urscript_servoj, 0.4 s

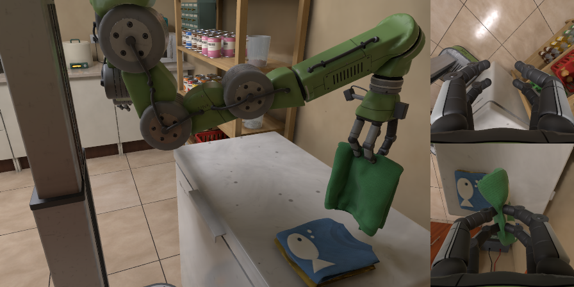R joints 17 16 82 17 114 155 85, 559 -344 251, 0 1 -100, 98 19 0, 1, tips 18 -10 144, 18 7 143, -18 9 144, -18 -9 144. L joints 84 -27 81 61 123 143 -95, 124 591 136, 1 9 -100, 71 71 7, 40, tips 18 28 147, 18 -28 147, -18 -28 147, -18 28 147. Torso joints 769. Base. Camera 3 -798 560, 33 85 -42, 93 -36 1
servoj([0.3021, 0.2871, 1.4286, 0.3029, 1.9893, 2.7135, 1.4913]) # right
rq_move(253) # right
set_thumb([0.018, -0.010, 0.144]) # right
set_index([0.018, 0.007, 0.143]) # right
set_middle([-0.018, 0.009, 0.144]) # right
set_ring([-0.018, -0.009, 0.144]) # right
servoj([1.4631, -0.4638, 1.4161, 1.0687, 2.1531, 2.5041, -1.6636]) # left
rq_move(174) # left
set_thumb([0.018, 0.028, 0.147]) # left
set_index([0.018, -0.028, 0.147]) # left
set_middle([-0.018, -0.028, 0.147]) # left
set_ring([-0.018, 0.028, 0.147]) # left
set_torso([0.769])
set_base([0.000, 0.000, 0.0000])

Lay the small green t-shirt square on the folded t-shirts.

servoj([0.3314, 0.3112, 1.3854, 0.3277, 1.9695, 2.7344, 1.5722]) # right
rq_move(255) # right
set_thumb([0.018, 0.011, 0.132]) # right
set_index([0.018, -0.020, 0.127]) # right
set_middle([-0.018, -0.020, 0.126]) # right
set_ring([-0.018, 0.020, 0.127]) # right
servoj([1.4634, -0.4717, 1.4336, 1.0531, 2.1622, 2.4924, -1.6544]) # left
set_base([0.000, 0.000, 0.0003])
